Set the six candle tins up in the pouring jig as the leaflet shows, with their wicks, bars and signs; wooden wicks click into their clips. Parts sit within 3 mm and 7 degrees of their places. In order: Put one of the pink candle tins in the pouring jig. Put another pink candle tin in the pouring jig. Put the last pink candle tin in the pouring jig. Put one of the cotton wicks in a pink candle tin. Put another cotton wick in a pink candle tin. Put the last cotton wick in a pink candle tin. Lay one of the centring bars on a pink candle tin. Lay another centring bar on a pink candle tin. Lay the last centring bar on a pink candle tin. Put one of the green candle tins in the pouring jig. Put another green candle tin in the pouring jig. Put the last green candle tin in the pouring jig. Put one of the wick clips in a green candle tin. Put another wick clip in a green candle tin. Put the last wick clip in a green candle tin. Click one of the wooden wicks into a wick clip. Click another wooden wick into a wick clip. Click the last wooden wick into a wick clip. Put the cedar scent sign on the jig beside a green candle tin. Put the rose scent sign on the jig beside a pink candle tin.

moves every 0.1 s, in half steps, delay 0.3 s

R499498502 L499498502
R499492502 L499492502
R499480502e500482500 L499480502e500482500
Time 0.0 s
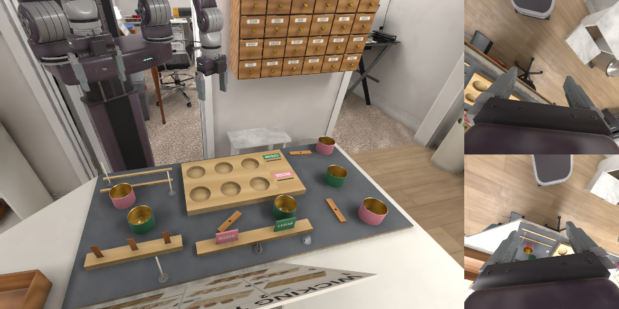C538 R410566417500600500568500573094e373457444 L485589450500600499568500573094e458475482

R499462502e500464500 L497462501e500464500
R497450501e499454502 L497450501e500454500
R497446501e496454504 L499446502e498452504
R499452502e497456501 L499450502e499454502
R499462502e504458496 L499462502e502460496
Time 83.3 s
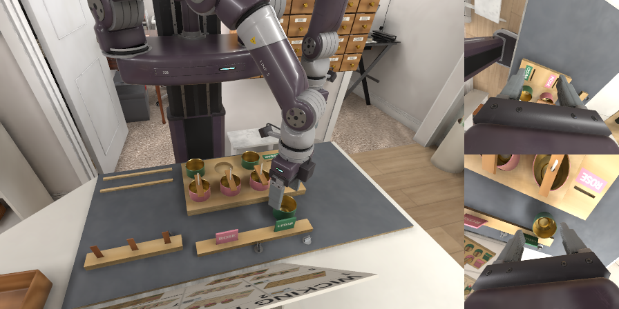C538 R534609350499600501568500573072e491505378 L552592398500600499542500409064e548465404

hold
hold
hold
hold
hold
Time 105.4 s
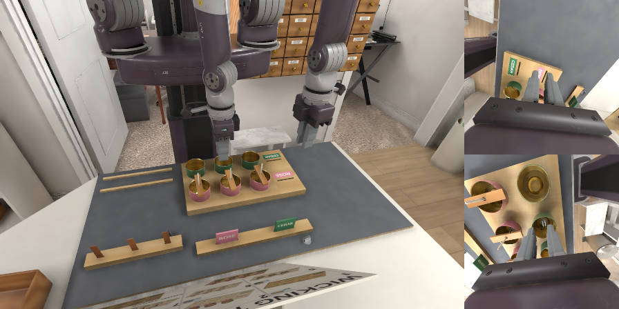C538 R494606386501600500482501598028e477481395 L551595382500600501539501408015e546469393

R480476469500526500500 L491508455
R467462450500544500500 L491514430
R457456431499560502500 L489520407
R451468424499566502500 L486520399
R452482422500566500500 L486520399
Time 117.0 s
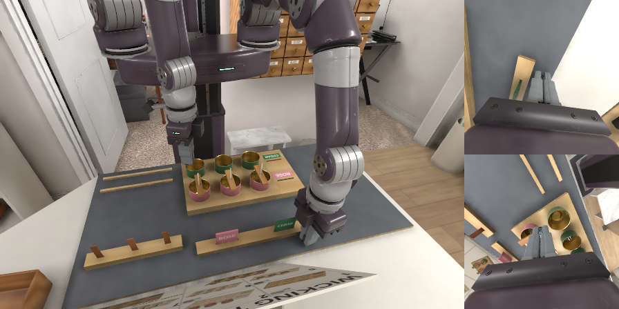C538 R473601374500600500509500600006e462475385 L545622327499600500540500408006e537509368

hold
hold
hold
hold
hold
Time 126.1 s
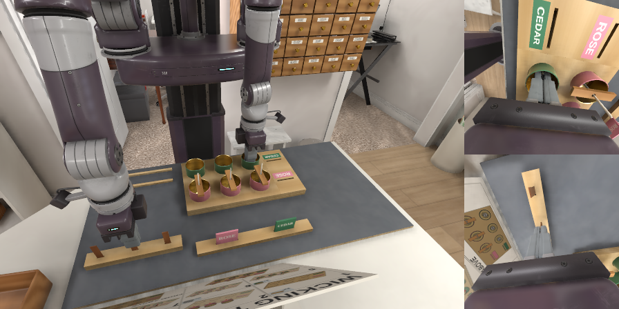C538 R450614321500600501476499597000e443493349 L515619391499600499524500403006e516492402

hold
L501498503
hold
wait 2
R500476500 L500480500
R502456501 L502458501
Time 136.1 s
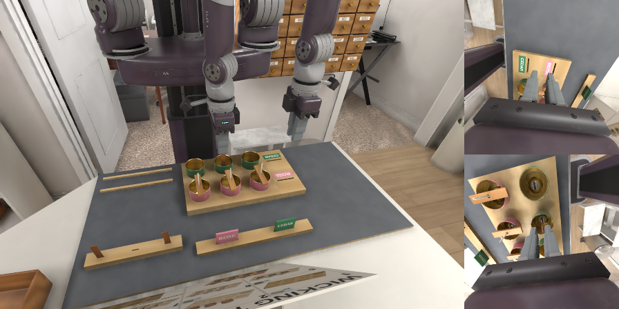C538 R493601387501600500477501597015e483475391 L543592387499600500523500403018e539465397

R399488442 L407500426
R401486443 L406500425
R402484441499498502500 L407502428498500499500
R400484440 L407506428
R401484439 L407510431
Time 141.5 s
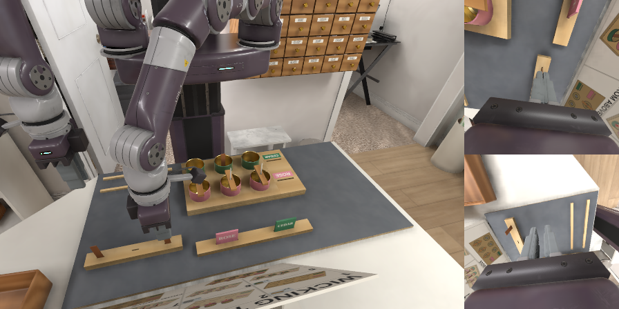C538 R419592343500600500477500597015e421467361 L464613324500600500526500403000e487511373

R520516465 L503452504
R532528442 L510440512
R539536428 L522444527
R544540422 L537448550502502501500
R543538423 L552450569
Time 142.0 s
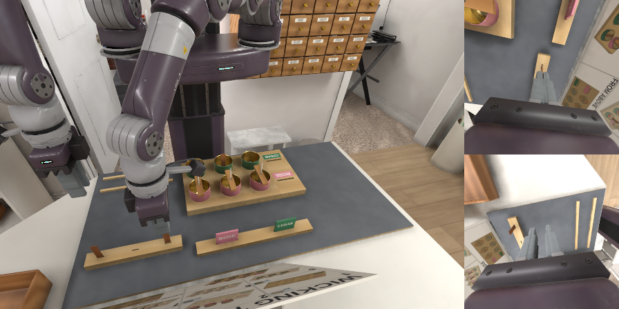C538 R422594338500600500477500597019e422469359 L464607324500600499526499403000e487506373

R533528438 L561452583
R524520456 L563450588
R514510478 L564452591
L565454589
Re498502499 L565456589e534430535
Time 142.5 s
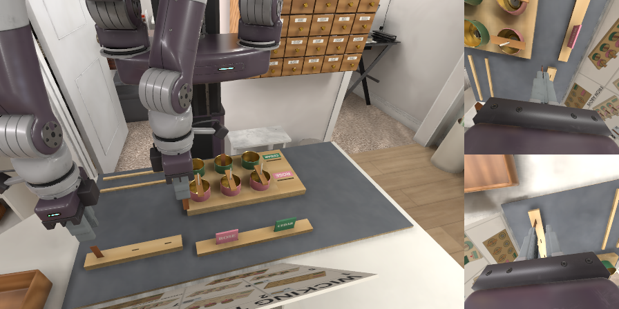C538 R432604319500600501477499597019e429483350 L476594339499600499525499403000e492484379

L565458589
L566472592503502499500
L568490591
L568514591
L565534589
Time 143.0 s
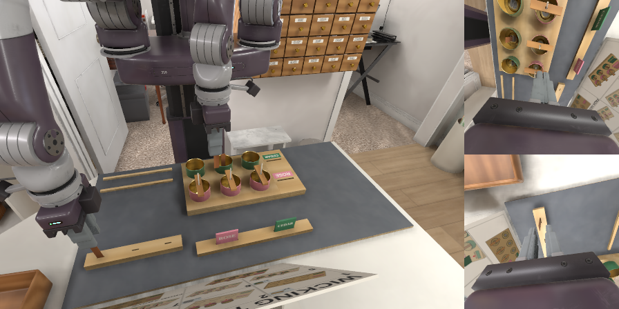C538 R433605317501600500477500597019e430486349 L492583361499600499525499403000e501464389

Re501502498 L562548585e530530489
Re502502501 L559550579e533540488
Re501502498 L546550564500502500500e531548480
L532552548
L518552527
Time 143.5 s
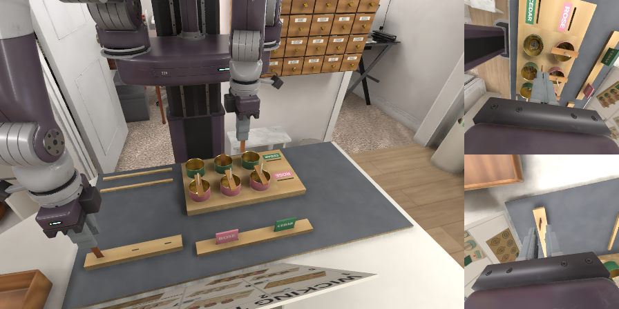C538 R433605317501600500477500597019e430486349 L509590383500600500524500403000e509462391

L506546510
L501526503
hold
hold
L500498504
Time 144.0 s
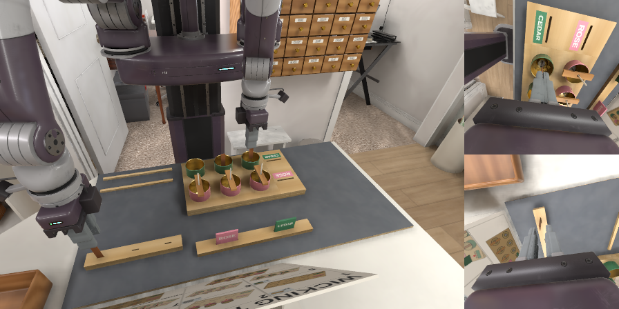C538 R433605317500600500477500597019e430486349 L515604391500600500523500403000e514476384

hold
hold
hold
hold
hold
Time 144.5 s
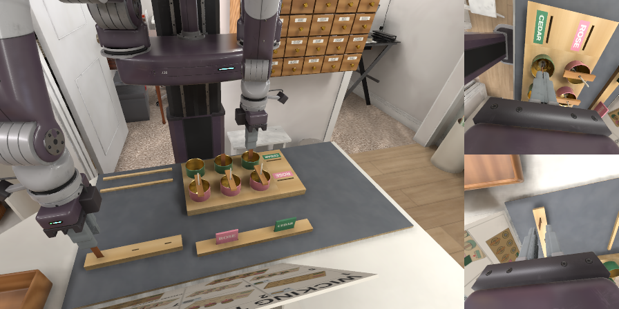C538 R433605317500600500477500597019e430486349 L515604391500600500523500403000e514477384

hold
hold
R501496503 L500500500
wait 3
R503518499 L501508503
R504536496 L501516503500502500500
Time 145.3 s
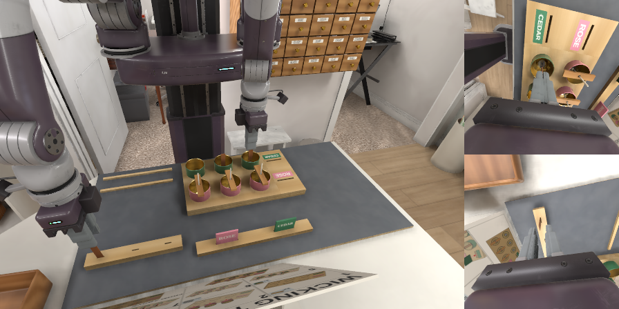C538 R433605317500600500477500597019e430485349 L515604391500600500523500403000e514477383

R504542496 L499518502
R503536499 L500514500
R501520503 L501512503
R501504503 L501510503
hold
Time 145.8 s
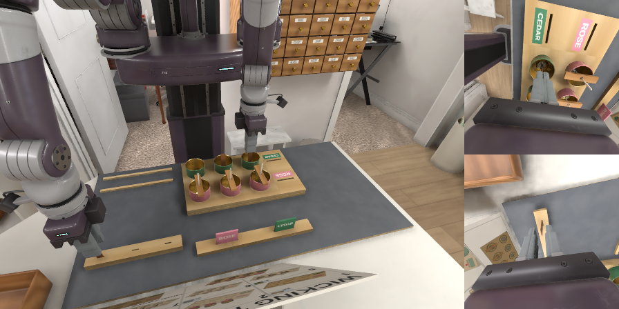C538 R433612316500600500477500597019e431491347 L514607391500600500523500403000e513480382

R501498503 L501500503
hold
R501498503500502500481
L501500503
R501498503500500500500
hold
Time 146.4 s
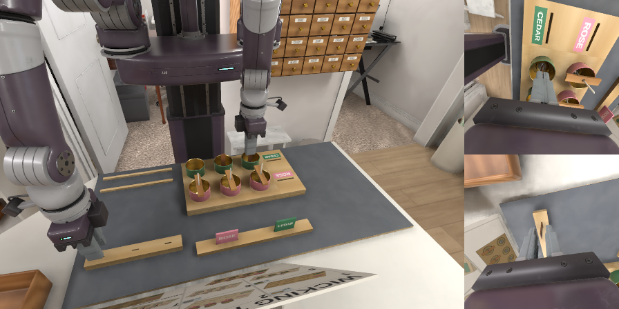C538 R433614316500600500477500597019e431493346 L514609391500600500523500403000e513483381

hold
hold
L500504500
L500510500
L501512503
L501512503
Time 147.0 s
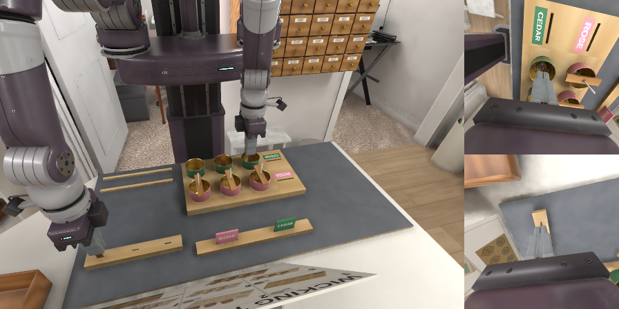C538 R433614317500600501477499597000e431493346 L515609391500600500523500403000e513483381

L501514503
hold
hold
hold
L501496503
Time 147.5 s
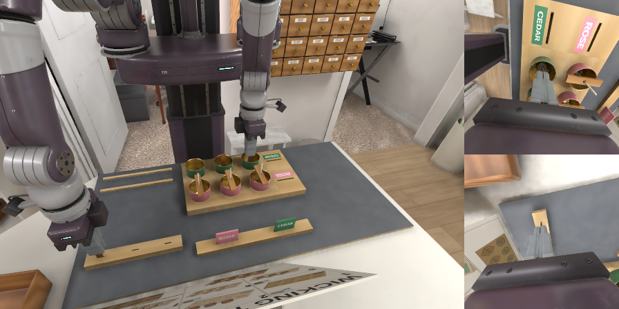C538 R433614317501600500477500597000e431494346 L514610391500600500523500403001e513484380

L501486503
L501486503
hold
L501496503
hold
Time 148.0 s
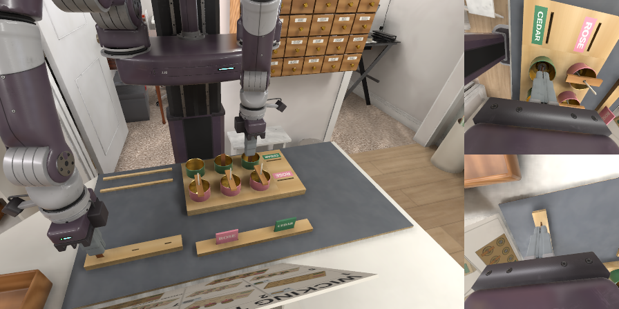C538 R433614317500600501477499597000e431494346 L514609391500600500523500403000e513483381

hold
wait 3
L502506501
L502512501
L502510501
hold
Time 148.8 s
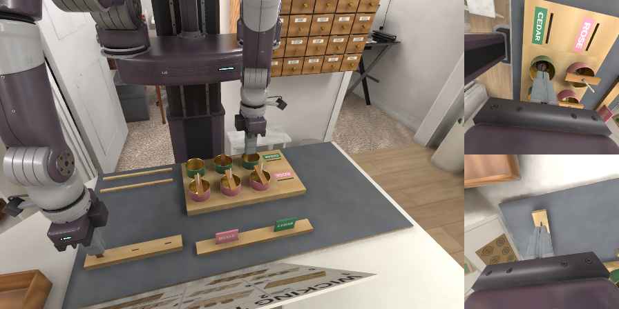C538 R433614317500600501477499597000e431494346 L514608391500600500523500403000e513482381

L501500503
hold
L501500503499500502515
hold
L501500503500500500500
hold
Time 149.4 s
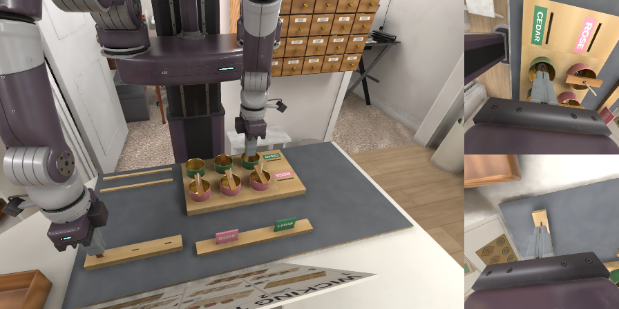C538 R433614317500600501477499597000e431494346 L515610391500600500523500403000e514484380

hold
hold
R500476500 L502478501
R503454504 L503456499
R511446514 L504444488
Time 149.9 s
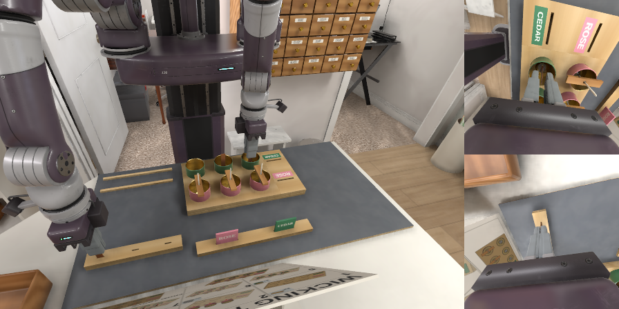C538 R433614317500600501477499597000e431494346 L515610391500600500523500403015e514484380

R520452531 L508444475500500500505
R536466557 L516450450
R548478574e520476514 L525458429e527460505
R543488566e520482513 L522474435e522478484
R532492548 L515488452
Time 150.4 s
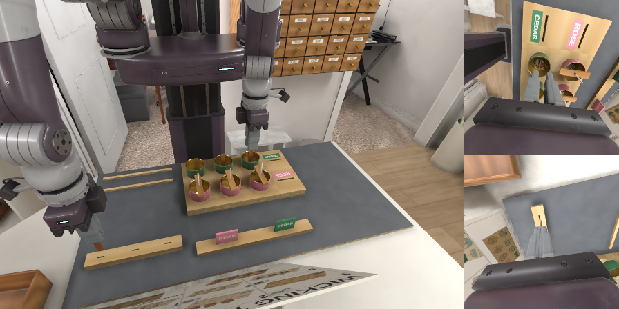C538 R435605319500600500477500597000e432485349 L515600388500600499523499403020e515473386

R523492539 L511496461
R521492538 L511496465
R521492538 L510496467
R530492547 L513500457
R544488567 L521508432
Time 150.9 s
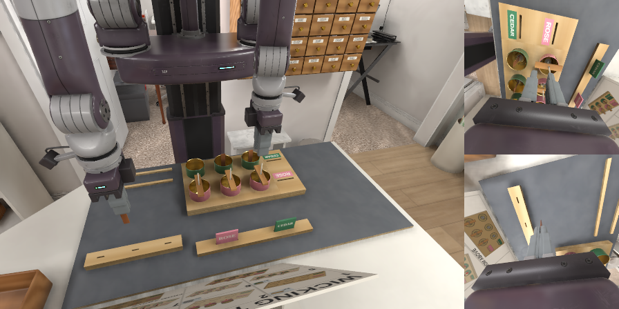C538 R444601333500600500477500597000e440477354 L520594373500600500523500403020e520468384

R554484584 L527518415500498500500
R553484581 L527526420
R549484572e542484550 L522530430e515544461
R548484574501498498500e535488567 L519532431e509524473
R553484585 L521538428
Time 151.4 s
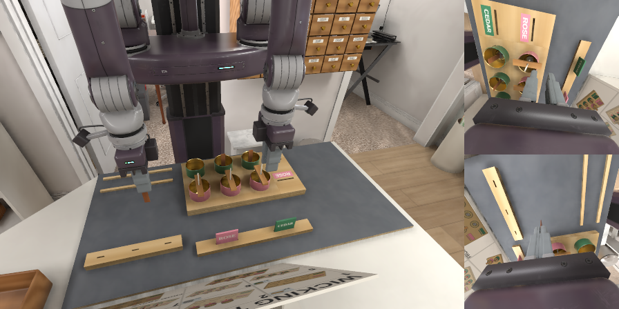C538 R453599348500600500477500597000e449473359 L525596358500600500523500403020e524472380

R559486595 L521536428
R561494596 L518530442
R554506584 L513520462
R540520563 L506508483
R525532540
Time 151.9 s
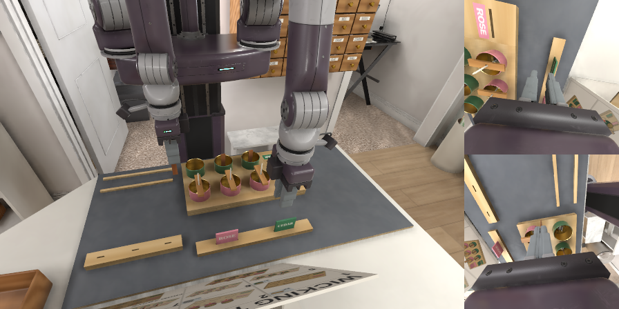C538 R466596369500600499476501597000e460469377 L530605339499600501523501403020e528486372

R511542519 L497498501
R504538506
R501518503
hold
hold
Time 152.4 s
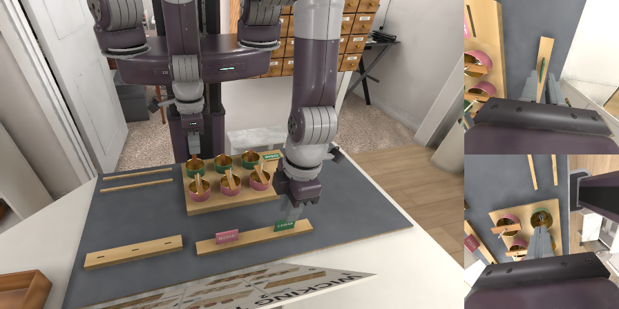C538 R475602384500600499476501597000e468476389 L532608334500600500523500403020e529490370

hold
hold
hold
R498500499 L497498501
hold
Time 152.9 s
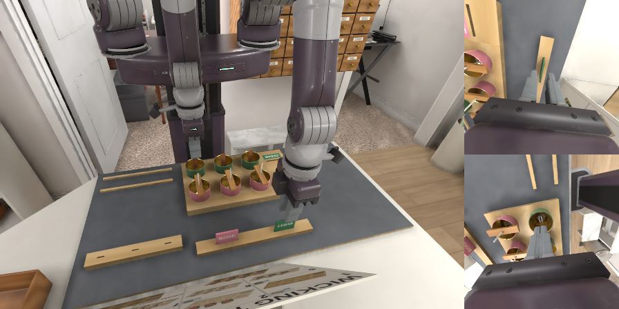C538 R475605384501600500476500597000e467478390 L532608334500600500523500403020e528490370

hold
hold
hold
R499500502
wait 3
R496508503
R495516502
R495512502
R497504501
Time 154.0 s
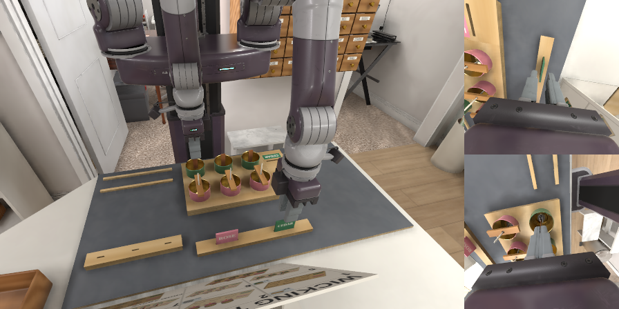C538 R475605383501600500476500597000e467479389 L532608334500600500523500403020e528490370

hold
hold
R499502502 L499510502500498500500
R499508502 L499522502
R500510500 L499532502500498500500
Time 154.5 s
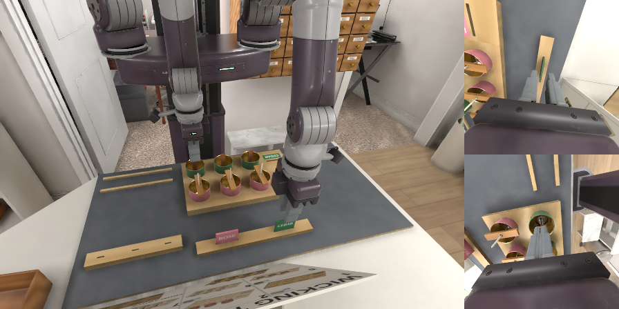C538 R475607383501600500476500597000e467481389 L532608334500600500523500403020e528490370

R500508500 L499534502
R499504502 L499530502
L499520502
L499510502
hold
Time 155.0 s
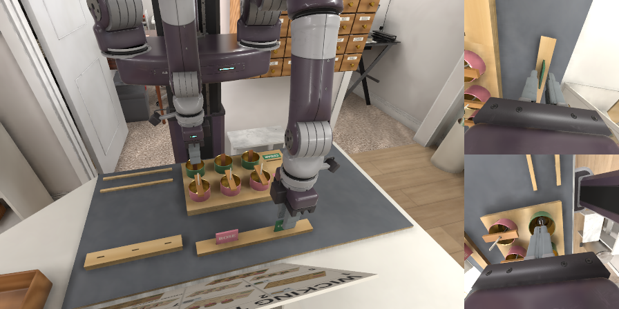C538 R475610383501600500476500597000e467483389 L532615334500600500525500403020e529496368

hold
R497500501 L499498502500500500480
hold
hold
hold
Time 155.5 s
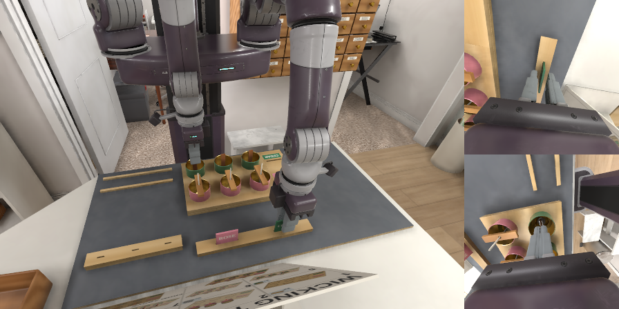C538 R475610383501600500476500597000e467483389 L532617334500600500525500403017e529498367

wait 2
R499504502
R499510502
R499512502
R499514502
R499514502
hold
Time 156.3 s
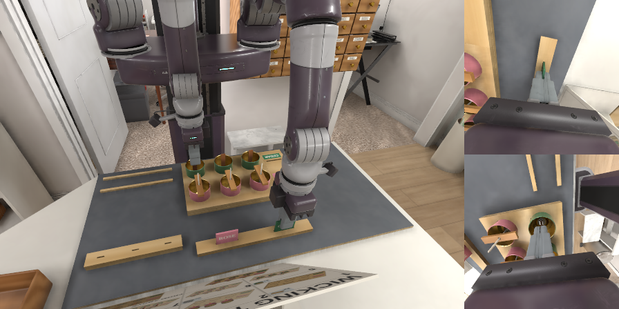C538 R475610383501600500476500597000e467484389 L532617334499600500525500403003e529498367

hold
hold
hold
R499498502
R496488503
